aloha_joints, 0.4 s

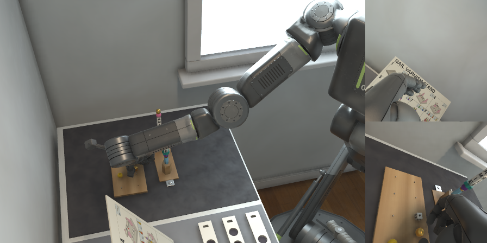R joints 55 10 45 27 -61 -99 124, 457 -490 24, 0 0 -100, -89 -46 0, 13, tips 18 27 106, 18 67 107, 6 44 74, -10 41 66, -21 39 59. L joints 31 29 -10 105 83 -56 51, 511 106 386, -5 -98 -17, -100 5 1, 96, tips 15 12 123, 21 -106 124, 4 -106 125, -13 -107 122, -28 -104 102. Torso joints 354. Base. Camera 944 234 1088, -48 -51 -71, -73 69 0
[0.547, 0.514, -0.182, 1.830, 1.446, -0.980, 0.890, 1.00, 0.015, 0.012, 0.123, 0.021, -0.106, 0.124, 0.004, -0.106, 0.125, -0.013, -0.107, 0.122, -0.028, -0.104, 0.102, 0.961, 0.178, 0.781, 0.477, -1.072, -1.731, 2.163, 0.14, 0.018, 0.027, 0.106, 0.018, 0.067, 0.107, 0.006, 0.044, 0.074, -0.010, 0.041, 0.066, -0.021, 0.039, 0.059, 0.354, 0.000, 0.000, 0.000]

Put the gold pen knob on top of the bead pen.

[0.547, 0.514, -0.182, 1.830, 1.446, -0.981, 0.890, 1.00, 0.015, 0.012, 0.123, 0.021, -0.106, 0.124, 0.004, -0.106, 0.125, -0.013, -0.107, 0.122, -0.028, -0.104, 0.102, 0.968, 0.195, 0.780, 0.445, -1.070, -1.714, 2.166, 0.14, 0.018, 0.026, 0.106, 0.018, 0.067, 0.107, 0.006, 0.043, 0.073, -0.010, 0.041, 0.066, -0.021, 0.039, 0.059, 0.354, 0.000, 0.000, 0.000]
